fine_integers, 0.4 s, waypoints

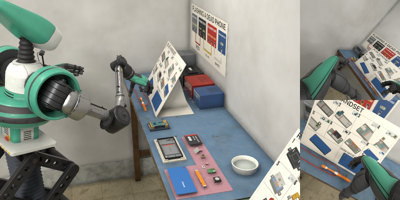R 612 -27 90, 12 18 -98, 87 -50 2, 77, tips 15 -8 124, 23 84 126, 6 84 126, -10 41 67, -22 39 60. L 452 311 160, 50 -82 -27, -85 -52 1, 96, tips 15 12 123, 21 -106 124, 4 -106 125, -13 -107 122, -28 -104 102. Base. Camera -486 -1371 842, 59 69 -42, 75 -67 -4
61210,-2745,9022,-26232,-15191,-2995,7743,1524,-849,12413,2347,8407,12563,592,8382,12564,-989,4069,6654,-2153,3889,5997,45166,31075,16000,18482,-10263,13921,9600,1504,1197,12309,2112,-10564,12424,397,-10617,12530,-1257,-10692,12153,-2812,-10437,10222,0,0,0

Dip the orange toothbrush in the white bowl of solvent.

64270,-5,4407,-26507,-15349,-2061,6347,1523,-880,12446,2348,6932,12567,591,6990,12566,-991,4071,6655,-2105,3883,5933,45156,31071,16037,18472,-10269,13920,9600,1503,1195,12310,2112,-10563,12425,397,-10616,12531,-1257,-10692,12153,-2812,-10437,10222,12,-22,4
